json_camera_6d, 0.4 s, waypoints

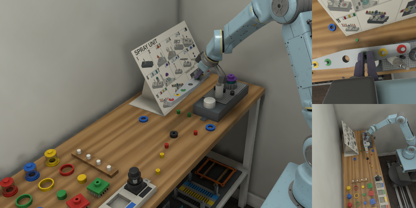R 164 -112 1352, -37 56 74, 61 -46 65, 6. Base. Camera 807, -4 -85 -53
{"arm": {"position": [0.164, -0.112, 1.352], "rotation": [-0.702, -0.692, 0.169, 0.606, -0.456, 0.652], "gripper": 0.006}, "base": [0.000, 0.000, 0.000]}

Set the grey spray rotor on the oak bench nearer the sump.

{"arm": {"position": [0.093, -0.048, 1.334], "rotation": [-0.702, -0.691, 0.169, 0.605, -0.455, 0.653], "gripper": 0.000}, "base": [0.000, 0.000, 0.000]}
